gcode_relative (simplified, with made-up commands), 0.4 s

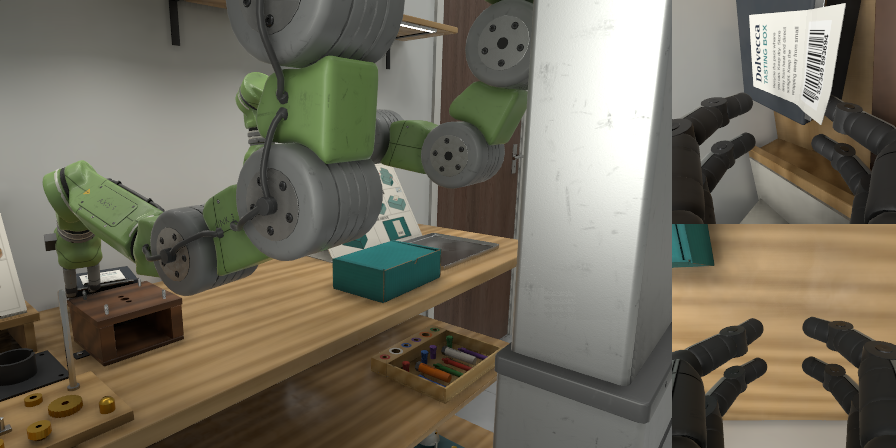R 596 -153 186, -10 0 -99, 0 100 0, 30, tips 18 -23 146, 18 23 146, -18 23 146, -18 -23 146. L 731 201 107, 70 -17 -69, -67 16 -72, 50, tips 18 34 146, 18 -32 146, -18 -32 146, -18 32 146. Base. Camera -225 503 377, 67 -71 -20, -73 -69 -1

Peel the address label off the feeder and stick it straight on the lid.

T1 G91 G1 X0.0 Y0.0 Z0.0 A0.0 B0.0 C0.0 S30.0
T2 G91 G1 X-2.1 Y0.5 Z-2.3 A-0.3 B-0.4 C0.0 S29.3
T2 M100 (thumb) 0.0 -2.7 -0.2
T2 M100 (index) 0.0 2.0 0.0
T2 M100 (middle) 0.0 1.4 0.0
T2 M100 (ring) 0.0 -2.0 0.0
